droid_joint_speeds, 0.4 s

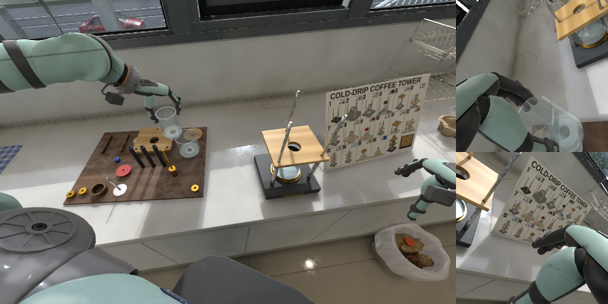R joints 64 84 -45 143 95 -99 107, 398 -226 1054, 0 0 -100, 100 0 0, 81, tips 13 -10 103, 18 89 104, 3 90 105. L joints 46 112 -39 121 124 -52 11, 420 352 1077, -1 0 -100, -87 50 1, 51, tips 12 -7 105, 18 -71 105, 4 -71 105. Torso joints 262. Base. Head 22 45. Camera 122 31 1385, 58 27 -77, 37 -93 -4

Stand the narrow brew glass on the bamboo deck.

[0.00, 0.01, 0.00, 0.00, 0.00, 0.00, 0.00, 0.00, 0.000, 0.000, 0.000, 0.000, 0.000, 0.000, 0.000, 0.000, 0.000, 0.47, -0.96, 0.01, 0.02, -0.57, -0.75, 0.92, 0.56, 0.000, 0.000, 0.000, 0.000, 0.000, 0.000, 0.000, 0.000, 0.000, 0.000, 0.000, 0.000, 0.000, 0.00, 0.00]
